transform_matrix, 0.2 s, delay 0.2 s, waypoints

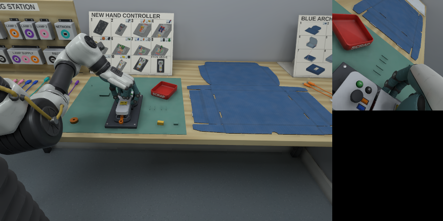R 391 -408 53, 0 0 -100, -16 -99 0, 36, tips 15 19 124, 24 70 125, 6 70 125, -10 41 56, -22 41 51. Base. Camera -224 -463 458, 79 -12 -60, -14 -99 1
matrix: 0.987 -0.161 -0.002 0.391 -0.161 -0.987 -0.003 -0.408 -0.002 0.004 -1.000 0.053; gripper: 0.036; thumb: 0.015 0.019 0.124; index: 0.024 0.070 0.125; middle: 0.006 0.070 0.125; ring: -0.010 0.041 0.056; little: -0.022 0.041 0.051
base: 0.000 0.000 0.000

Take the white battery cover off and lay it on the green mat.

matrix: 0.989 -0.146 -0.001 0.393 -0.146 -0.989 -0.004 -0.408 -0.001 0.004 -1.000 0.064; gripper: 0.022; thumb: 0.017 0.048 0.116; index: 0.022 0.057 0.122; middle: 0.006 0.058 0.121; ring: -0.010 0.043 0.055; little: -0.021 0.040 0.052
base: 0.000 0.001 0.001
